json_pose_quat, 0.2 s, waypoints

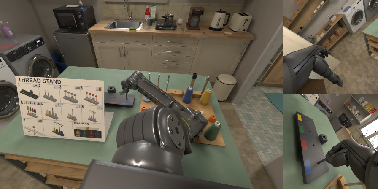R 258 -660 93, 4 -18 -98, 68 -72 15, 0, tips 14 37 103, 21 46 106, 5 41 104, -8 33 49, -17 32 45. L 445 160 469, 0 0 -100, -100 0 0, 81, tips 13 10 103, 18 -89 104, 3 -90 105, -11 -90 102, -24 -88 86. Base. Head -80 42. Camera 64 -81 616, 13 -73 -67, -98 -17 0
{"right": {"position": [0.258, -0.660, 0.093], "rotation": [0.089, 0.926, 0.367, -0.015], "gripper": 0.000, "thumb": [0.014, 0.037, 0.103], "index": [0.021, 0.046, 0.106], "middle": [0.005, 0.041, 0.104], "ring": [-0.008, 0.033, 0.049], "little": [-0.017, 0.032, 0.045]}, "left": {"position": [0.445, 0.160, 0.469], "rotation": [0.000, 0.708, -0.707, 0.000], "gripper": 0.081, "thumb": [0.013, 0.010, 0.103], "index": [0.018, -0.089, 0.104], "middle": [0.003, -0.090, 0.105], "ring": [-0.011, -0.090, 0.102], "little": [-0.024, -0.088, 0.086]}, "base": [0.000, 0.000, 0.000], "head": [-1.397, 0.734]}

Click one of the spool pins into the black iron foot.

{"right": {"position": [0.259, -0.660, 0.095], "rotation": [0.084, 0.926, 0.367, -0.016], "thumb": [0.014, 0.035, 0.103], "index": [0.021, 0.048, 0.106], "middle": [0.005, 0.043, 0.104]}, "left": {"position": [0.446, 0.158, 0.469]}}
